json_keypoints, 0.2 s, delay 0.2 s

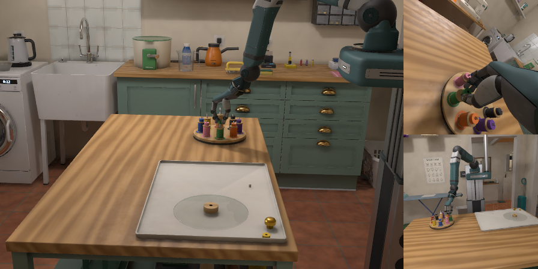R 546 -266 959, 1 0 -100, 86 -51 1, 13, tips 16 34 124, 24 61 126, 6 63 125. Base. Camera 399 1516 1469, 12 -94 -31, -99 -13 2
{"arm": {"points": [545.1, -265.9, 1079.0, 531.7, -257.5, 958.9, 560.4, -274.4, 959.1], "thumb": [15.7, 33.8, 124.1], "index": [24.1, 61.2, 125.6], "middle": [6.5, 63.0, 124.9]}, "base": [0.0, 0.0, 0.000]}

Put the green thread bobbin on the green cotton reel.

{"arm": {"points": [545.4, -265.9, 1061.7, 537.8, -261.0, 941.6, 555.1, -271.2, 941.8], "thumb": [16.3, 43.1, 121.6], "index": [23.1, 56.1, 123.6], "middle": [6.3, 58.4, 123.2]}}
